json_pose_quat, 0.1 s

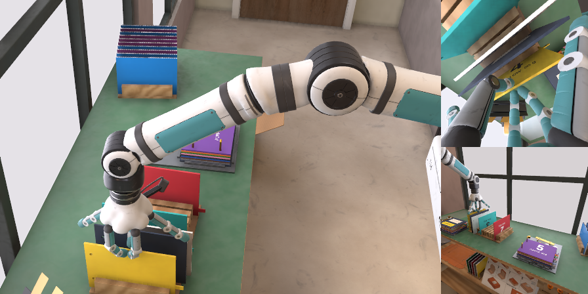R 755 136 159, -1 0 -100, -5 100 0, 12, tips 0 -14 146, 113 -37 129, 8 11 146, -8 11 146, -113 -37 129. Base. Camera 462 920 1076, 11 -78 -61, -98 -19 6
{"arm": {"position": [0.755, 0.136, 0.159], "rotation": [0.004, 0.024, -1.000, -0.001], "gripper": 0.012, "thumb": [0.000, -0.014, 0.146], "index": [0.113, -0.037, 0.129], "middle": [0.008, 0.011, 0.146], "ring": [-0.008, 0.011, 0.146], "little": [-0.113, -0.037, 0.129]}, "base": [0.000, 0.000, 0.000]}

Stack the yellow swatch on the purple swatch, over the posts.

{"arm": {"position": [0.755, 0.136, 0.151], "rotation": [0.003, 0.024, -1.000, -0.001], "gripper": 0.011, "thumb": [0.000, -0.013, 0.147], "index": [0.114, -0.037, 0.128], "middle": [0.008, 0.011, 0.147], "ring": [-0.009, 0.010, 0.146], "little": [-0.114, -0.037, 0.128]}}
